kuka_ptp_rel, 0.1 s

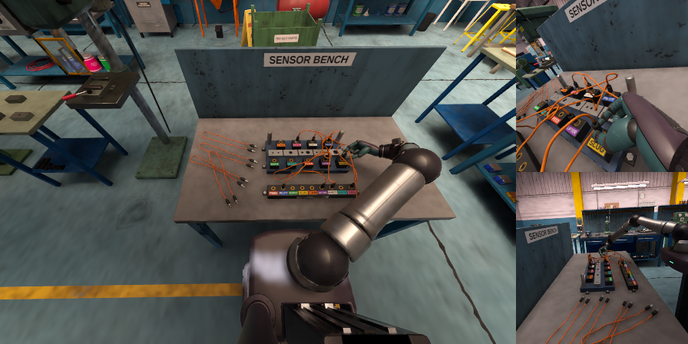R joints 52 77 6 45 -129 -92 120, 537 -281 93, -22 80 -56, 96 27 0, 3, tips 16 34 124, 16 59 125, 6 45 63, -10 43 56, -22 42 51. Torso joints 751. Base. Head 0 57. Camera 12 151 763, 54 0 -84, 0 -100 0

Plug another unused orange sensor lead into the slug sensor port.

PTP_REL {A1 0.20, A2 0.08, A3 0.20, A4 0.21, A5 0.23, A6 0.09, A7 -0.81}
GRIP(0.0)
SET_thumb({thumb_x 0.7, thumb_y 0.9, thumb_z -0.5})
